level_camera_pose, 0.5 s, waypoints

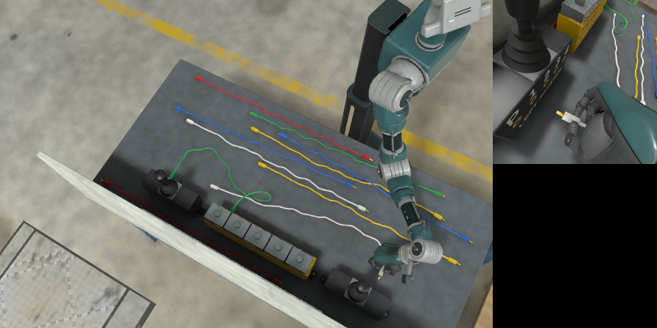R 311 1705 297, 0 96 -29, -88 14 46, 1, tips 18 35 106, 19 57 108, 7 45 63, -10 43 56, -22 41 51. Base. Camera 1760, -8 92 38, 100 9 0
R578926324500596471412514546001t500500500i500500500m500500500r500500500l500500500 B500500500

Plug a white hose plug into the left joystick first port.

R577928323498595470415514551000t503522485i505478483
